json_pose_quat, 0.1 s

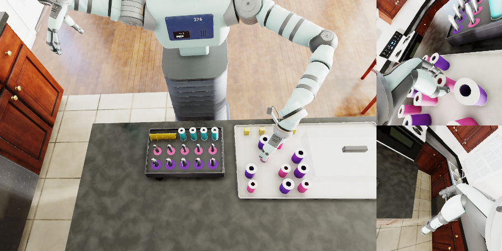R 327 -356 466, 0 0 -100, 83 -56 0, 81, tips 13 -10 103, 18 89 104, 3 90 105. L 555 278 67, 0 0 -100, -80 59 0, 27, tips 13 -19 104, 18 -59 106, 3 -59 105. Base. Camera 952 82 1046, -47 -9 -88, -2 100 -10
{"right": {"position": [0.327, -0.356, 0.466], "rotation": [0.001, -0.884, -0.467, -0.001], "gripper": 0.081, "thumb": [0.013, -0.010, 0.103], "index": [0.018, 0.089, 0.104], "middle": [0.003, 0.090, 0.105]}, "left": {"position": [0.555, 0.278, 0.067], "rotation": [0.000, 0.451, -0.893, 0.000], "gripper": 0.027, "thumb": [0.013, -0.019, 0.104], "index": [0.018, -0.059, 0.106], "middle": [0.003, -0.059, 0.105]}, "base": [0.000, 0.000, 0.000]}

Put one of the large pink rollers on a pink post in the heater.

{"left": {"position": [0.555, 0.279, 0.097], "gripper": 0.012, "thumb": [0.014, -0.028, 0.103], "index": [0.018, -0.051, 0.104], "middle": [0.004, -0.056, 0.104]}}
